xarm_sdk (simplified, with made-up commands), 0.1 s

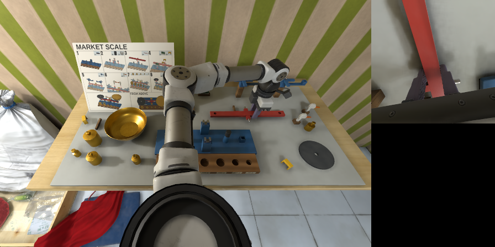R 733 -318 37, 0 0 -100, -100 -1 0, 28. Base. Head 0 52. Camera 247 -1 585, 61 0 -79, 0 -100 0
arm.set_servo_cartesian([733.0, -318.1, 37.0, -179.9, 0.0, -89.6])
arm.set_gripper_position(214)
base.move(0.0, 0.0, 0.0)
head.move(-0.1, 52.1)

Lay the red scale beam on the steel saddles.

arm.set_servo_cartesian([728.0, -312.2, 86.0, -179.8, 0.3, -89.7])
arm.set_gripper_position(4)
base.move(0.1, -0.1, 0.0)
head.move(-0.2, 52.1)
